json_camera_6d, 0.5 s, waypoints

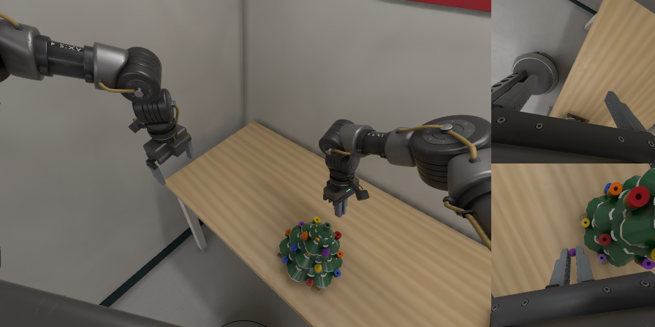R 319 163 719, 19 85 50, -84 40 -36, 11. L -206 10 636, 0 67 74, 52 -63 58, 110. Base. Camera 814, 0 -67 -74
{"right": {"position": [0.319, 0.163, 0.719], "rotation": [0.506, 0.350, -0.788, -0.842, 0.401, -0.362], "gripper": 0.011}, "left": {"position": [-0.206, 0.010, 0.636], "rotation": [-0.855, -0.382, 0.351, 0.519, -0.632, 0.576], "gripper": 0.110}, "base": [0.000, 0.000, 0.000]}

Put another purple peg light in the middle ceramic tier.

{"right": {"position": [0.199, 0.162, 0.702], "rotation": [0.446, 0.374, -0.813, -0.879, 0.353, -0.320], "gripper": 0.008}, "left": {"position": [-0.206, 0.010, 0.636], "rotation": [-0.855, -0.382, 0.352, 0.519, -0.632, 0.576], "gripper": 0.110}, "base": [0.000, 0.000, 0.000]}
